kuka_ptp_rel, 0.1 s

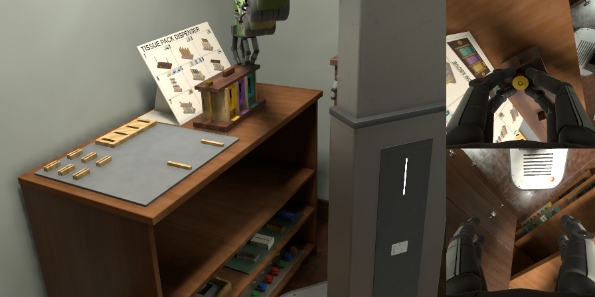R joints -17 -59 58 114 119 149 46, 261 -144 126, 0 0 -100, 0 100 0, 126, tips 18 -74 147, 18 74 147, -18 74 147, -18 -74 147. L joints -13 52 2 52 130 134 155, 659 69 166, 0 0 -100, -98 -21 0, 14, tips 19 15 146, 18 -15 147, -18 -14 146, -18 15 146. Torso joints 730. Base. Camera -1103 723 672, 87 -27 -41, -32 -94 -7

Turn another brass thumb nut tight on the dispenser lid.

L: GRIP(14.5)
